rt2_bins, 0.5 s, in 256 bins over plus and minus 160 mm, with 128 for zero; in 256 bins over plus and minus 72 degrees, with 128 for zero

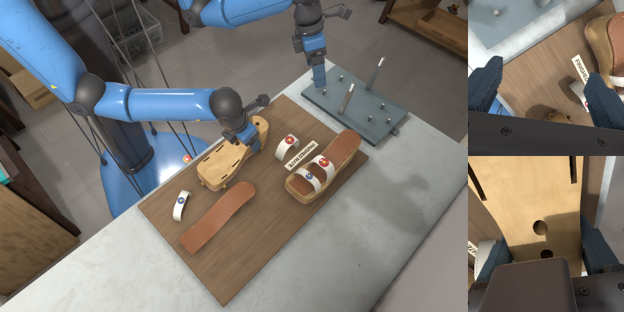R 455 68 50, 7 33 -94, -98 19 0, 68. L 532 279 191, 34 5 -94, 60 -78 18, 94. Camera 725 -377 809, -30 43 -85, 81 58 1

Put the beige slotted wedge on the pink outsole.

0 128 128 117 128 128 128 97 128 128 128 128 128 128 0
